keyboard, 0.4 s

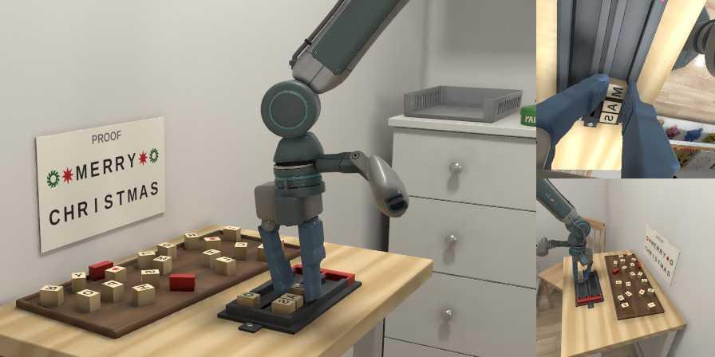R 60 361 1024, 11 99 -6, 87 -13 -48, 24. Camera 394, 0 20 98, 100 -1 0

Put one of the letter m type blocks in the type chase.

> f4 z10
